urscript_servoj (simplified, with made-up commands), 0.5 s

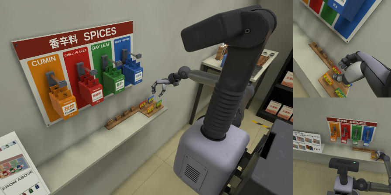R joints 116 94 66 112 -79 -45 5, 472 -286 958, 9 31 -95, 96 22 16, 27, tips 12 19 105, 17 59 105, 3 59 105, -10 60 102. Torso joints 729. Base. Camera -29 380 1522, 53 -61 -58, -73 -68 4
servoj([2.0267, 1.6383, 1.1495, 1.9624, -1.3724, -0.7853, 0.0917])
rq_move(170)
set_thumb([0.012, 0.019, 0.105])
set_index([0.017, 0.059, 0.105])
set_middle([0.003, 0.059, 0.105])
set_ring([-0.010, 0.060, 0.102])
set_torso([0.729])
set_base([0.000, 0.000, 0.0000])

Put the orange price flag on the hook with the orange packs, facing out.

servoj([1.8838, 1.4672, 0.9880, 1.7034, -1.1428, -0.5848, 0.1125])
set_thumb([0.013, 0.019, 0.105])
set_index([0.018, 0.059, 0.105])
set_middle([0.003, 0.058, 0.105])
set_ring([-0.010, 0.061, 0.102])
